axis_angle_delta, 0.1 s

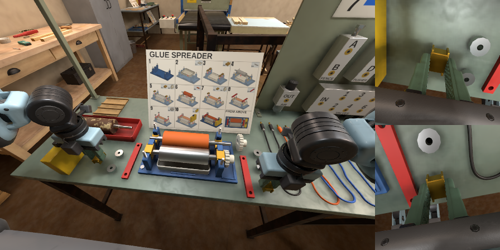R 378 -207 34, 1 -1 -100, 0 -100 1, 22. L 412 328 36, 0 0 -100, -1 -100 0, 22. Base. Head 6 46. Camera 207 8 427, 69 7 -72, 10 -100 0

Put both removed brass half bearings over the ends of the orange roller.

right position: 0.0 0.0 4.0; rotation: 0.17 -0.90 0.40 0.1; gripper: 0.0
left position: 0.1 -0.1 4.2; gripper: 0.0
base: 0.0 0.0 0.0
